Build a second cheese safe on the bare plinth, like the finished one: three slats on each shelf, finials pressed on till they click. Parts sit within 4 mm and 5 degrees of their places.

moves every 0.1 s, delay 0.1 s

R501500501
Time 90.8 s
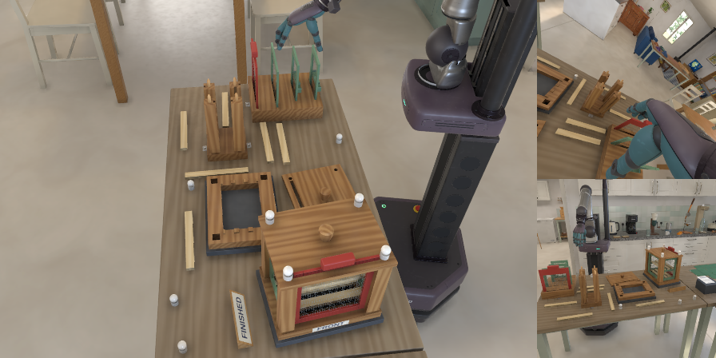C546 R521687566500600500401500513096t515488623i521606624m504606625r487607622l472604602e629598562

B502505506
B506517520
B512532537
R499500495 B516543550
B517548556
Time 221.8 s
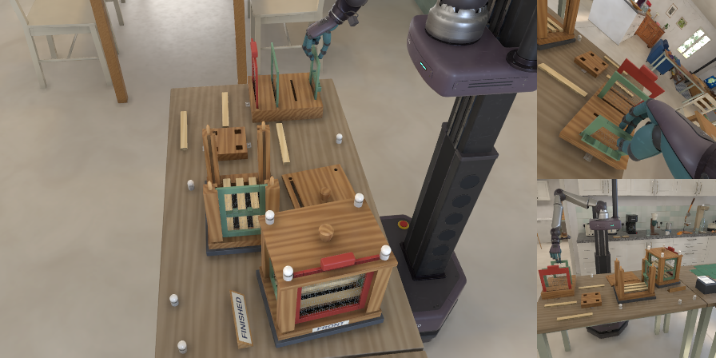C546 R540726618498600500400498491010t515535624i524560626m506558626r490540566l479539560e621606616

Rt500504500i500494500m500495500
Rt500501500i500494500m500499500
Rt500504499i499498499m500498499
Rt500508497i499497498m500497498r500501498l500500498
Rr500500497
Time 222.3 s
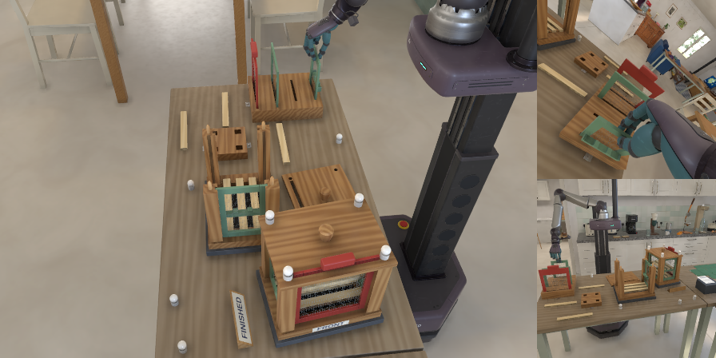C546 R540726617498600500400498491004t515536625i524555626m506555626r490540566l479539560e621606616

Rt500508498i499496499m500495498l501500497
Rr500500497
R501497498r500500497l501501498
R501495498l500500498
R501492499r499501498l500500498
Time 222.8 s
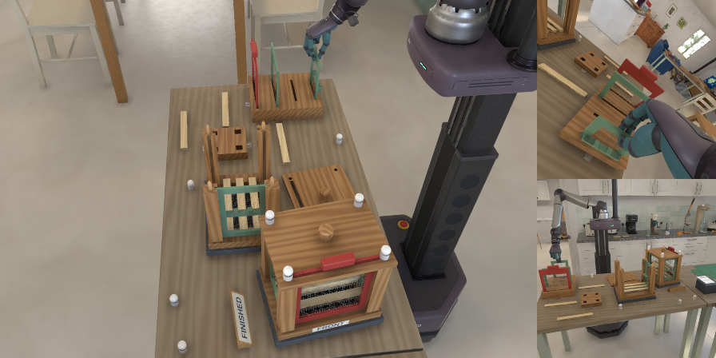C546 R540726617498600500400498491003t515537625i524555626m507555626r491540561l479540556e622605616

R500488499
R500485499
R500484499r500501499l500501499
R500488499
hold
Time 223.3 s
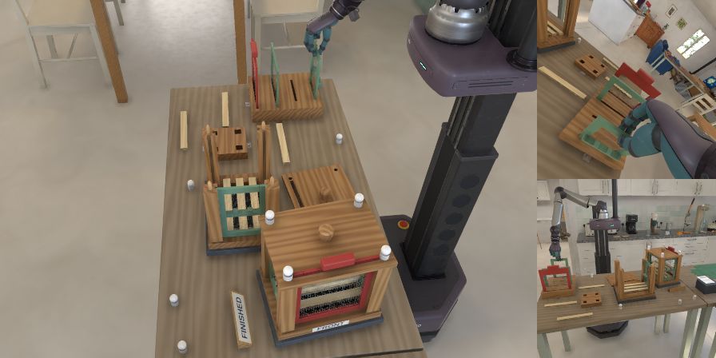C546 R540721617498600500400498491003t515537625i524555626m507555626r490541559l479540554e622600614

hold
hold
R501497499
R501493499
R500485498
R499477496500501500500
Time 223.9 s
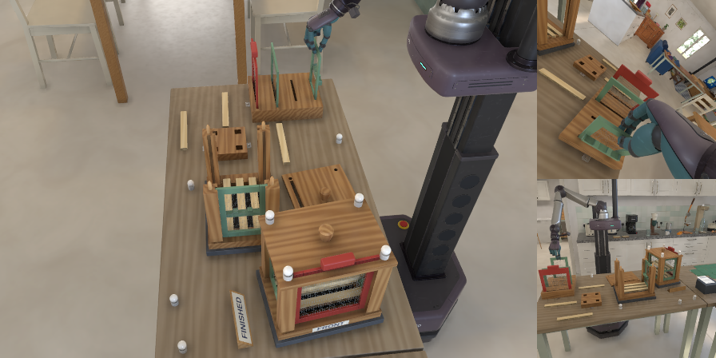C546 R540719617498600499400498491003t515537625i524555626m507555626r490542559l478541554e622598613

R495468491500503500500
R492463484500506499500
R486460474500509499500t501508497
R481461466500513499500
R476464458500516499500
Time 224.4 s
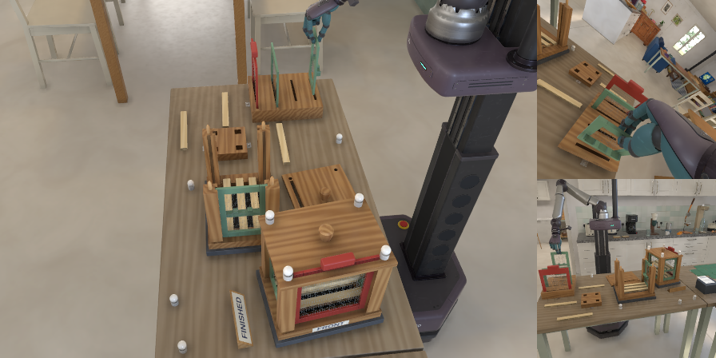C546 R536704611498600500400498499003t515537625i524555626m507555626r490542559l478541554e618583605

R473468452500519499500
R471470448500520499500e461465467
R471472447500521498500e457466462
R471473447501521498500e454467456
R471473447501521498500
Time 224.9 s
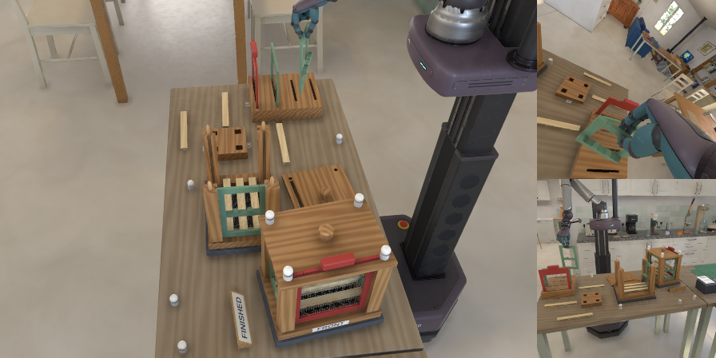C546 R523691591500600500404500528003t515537624i524555626m507555626r490542559l478541554e601567590

R470473446501521499500
R470473446501521499500e463479449
R470473446500521499500e469487458
R471473447500521499500e472493466
R471473447500521499500e471499472
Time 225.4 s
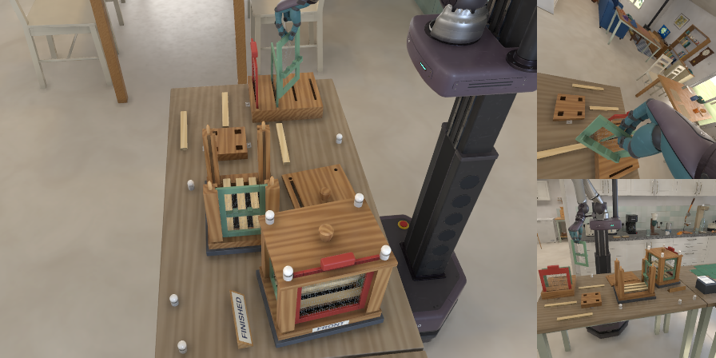C546 R510679568502600501418501557003t515537624i524555626m507555626r490542559l478541554e585558570

R471474447501521498500
R471474446501521498500
R471473447501521498500
R471473447501521499500
R472473447501521499500
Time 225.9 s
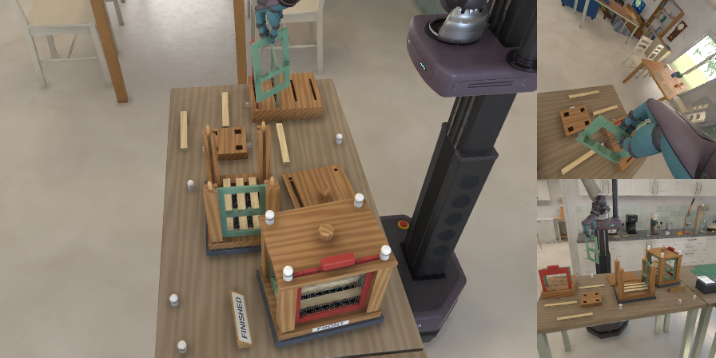C546 R496668544504600501440502580003t515537624i524555626m507555626r490542559l478541554e570561559

R472474447501521499500
R471474448501521498500
R471477448501521498500
R472480450501520499500
R475487454502519499500
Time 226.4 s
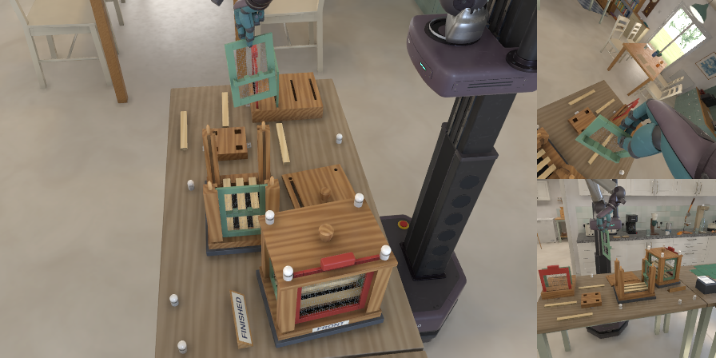C546 R482657521507600501469502595003t515537624i524555626m507555626r490542559l478541554e553571544

R478494460502517499500
R483502469501513499500
R488507478501509500500
R493510488500505501500
R497510495
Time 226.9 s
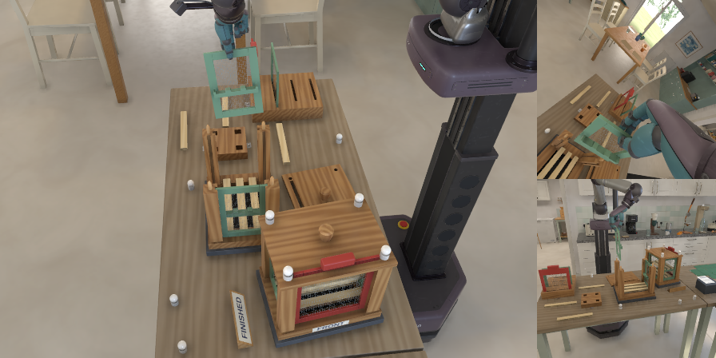C546 R474656506508600501489500599003t515537624i524555626m507555626r490542559l478541554e542583530

R500507500
R501504501
R501502501
hold
hold
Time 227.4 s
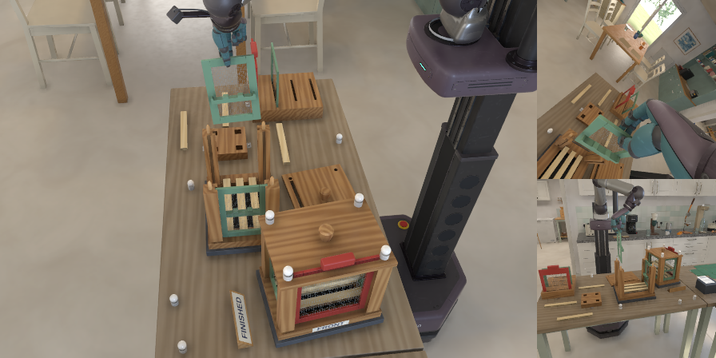C546 R473659505508600501490500600003t515537624i524555626m507555626r490542559l478541554e542584530

hold
hold
R501499502500501500500
Rt502512497i499495498m499494498
R501501503500500500500t502515495i499493497m499493496r500501498l500501499
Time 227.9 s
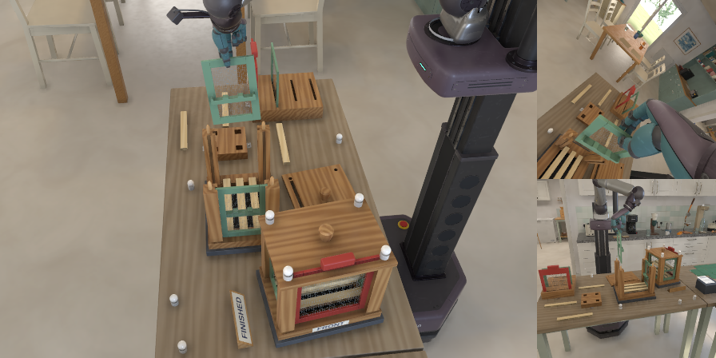C546 R473659505508600501491500600003t515537624i524555626m507555626r490542559l478541554e541584530

R500502504500499500500l500501498
R500504505r500501498
R500507505500499500500m499493497r500501498
R500509505500499500500
R500511504500499500500
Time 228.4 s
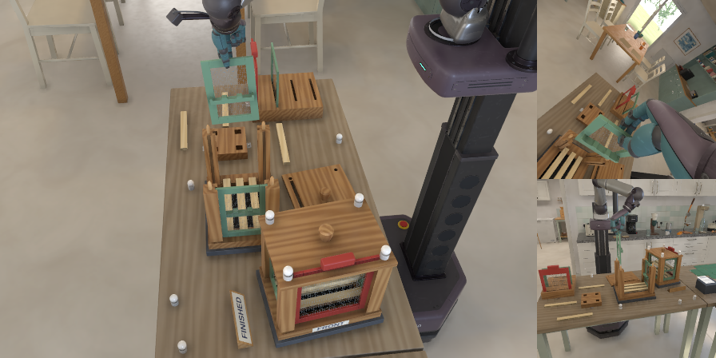C546 R472661506508600501490500599002t516538624i524555626m506555626r490543556l478542552e541585531

R500510503
R501509502
R501507502
R501505502
hold
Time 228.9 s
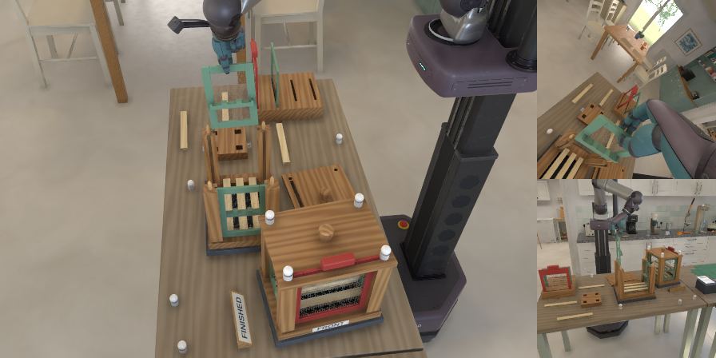C546 R472666507508600501489499599002t516538624i524555626m506555626r490543556l478542552e540587531

hold
hold
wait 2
R502499502
R502499503
R502499503
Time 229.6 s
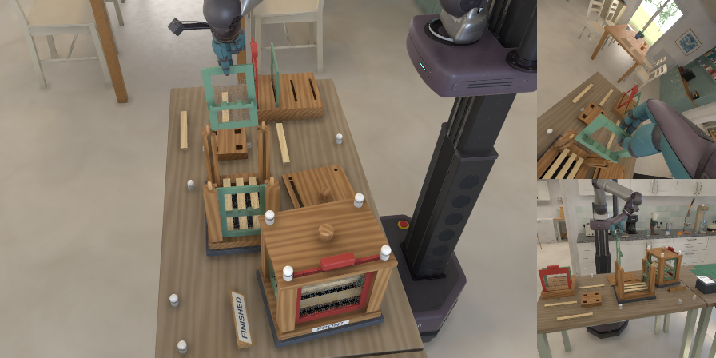C546 R472666507508600501489499599002t516538624i524555626m506555626r490543556l478542552e540587531

R502499503
hold
hold
hold
R501499501500499499500
R500499500
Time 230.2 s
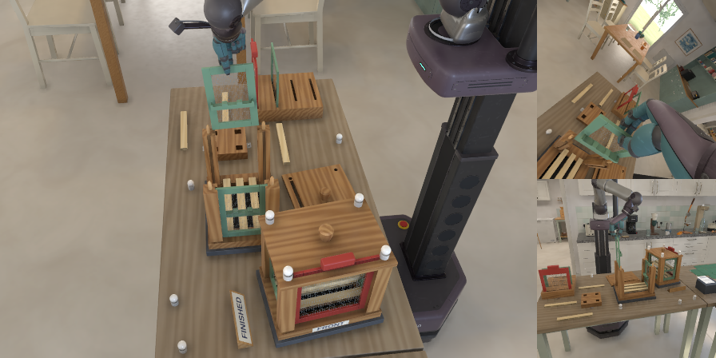C546 R472666507508600501489499599002t516538624i524555626m506555626r490543556l478542552e540586531

R499499499500499498500
R498499499500499498500
R498499500500499497500
R499499500
hold
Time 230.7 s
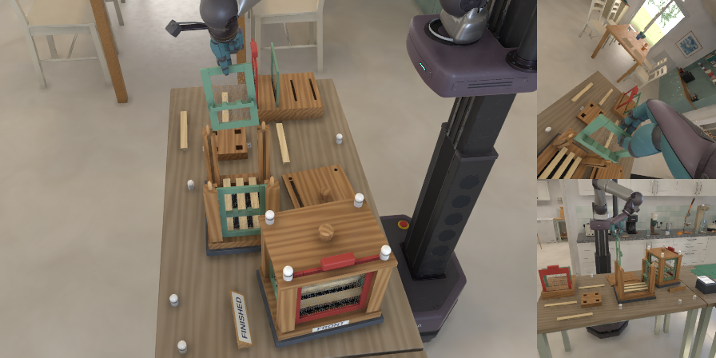C546 R471666507512599502487500599002t516538624i524555626m506555626r490543556l478542552e539588530

R501499500500499499500
R501499501
Rt501514495l500500499
hold
hold
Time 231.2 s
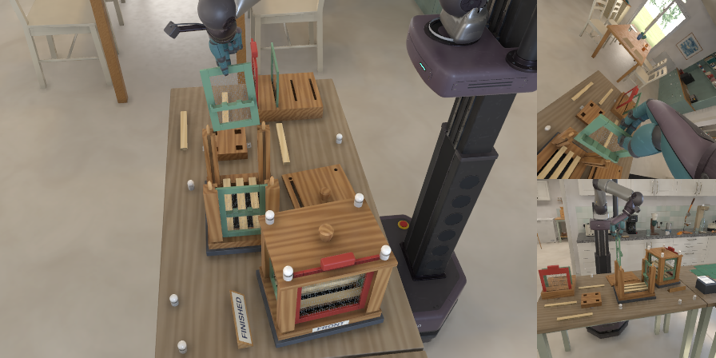C546 R471666507513599502487500599002t516538624i524555626m506555626r490543556l478542551e539589530

hold
R501501501
R501502501
R501504501
R501504501
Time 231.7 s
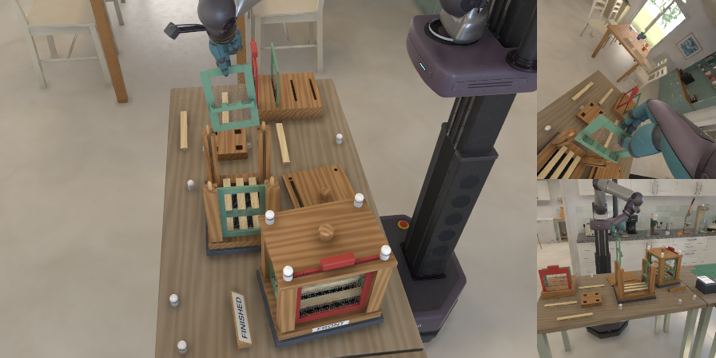C546 R471667507513599502487500599002t516538624i524555626m506555626r490543556l478542551e539589530

R502504501
hold
R502501502
R501500502
hold
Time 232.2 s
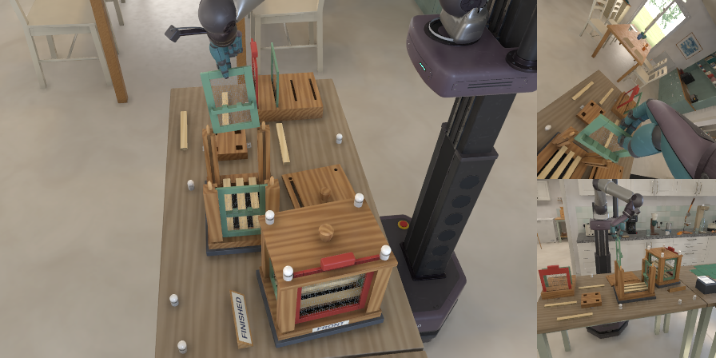C546 R471669507512599502487500599002t516538624i524555626m506555626r490543556l478542551e538590530

hold
R500501501500501500500
R500503500
R499504500
R499503501
R499502501
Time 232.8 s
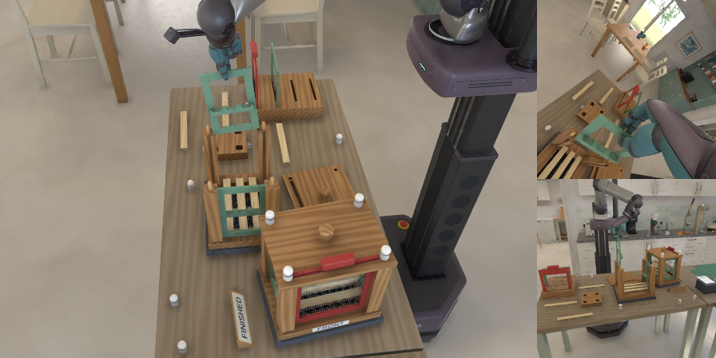C546 R470670506513599502488500599002t516538624i524555626m506555626r490543556l478542551e538591529

R501503501
R501505501
R502507502
R501505502t500513495i498492497
hold
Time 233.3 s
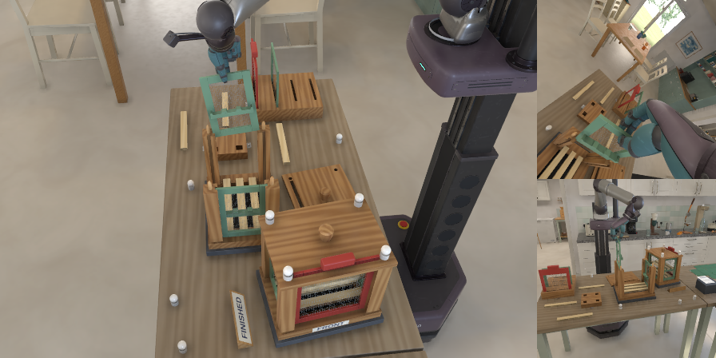C546 R470672506513599502487500599002t516538624i524555626m506555626r490543556l478542551e537592529

hold
hold
R506504500500500503500
R511509499501500506500
R515513498501500508500
R516517498502500508500
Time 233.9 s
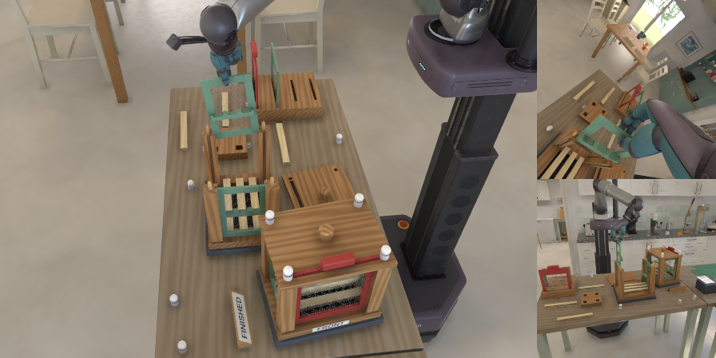C546 R472675506509600503488498599002t515537624i524554626m506554626r490543556l478542551e538590530

R512526498501500507500
R508537499501500504500
R504546500
R502550501
R501552501
